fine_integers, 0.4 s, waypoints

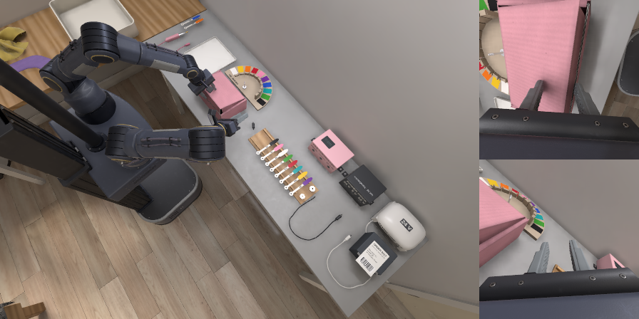R 501 -323 149, 96 0 -28, 19 -73 66, 33. L 493 -104 116, 29 -4 -96, -95 13 -29, 51. Base. Camera 110 -699 1063, 24 24 -94, 71 -70 0
50087,-32254,14863,20527,8157,15468,3342,49338,-10439,11622,-19269,22047,-3321,5141,0,0,0

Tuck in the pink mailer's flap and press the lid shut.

52405,-34863,15599,18355,11371,14173,3341,49150,-10335,10194,-20561,23546,-182,5125,25,15,0
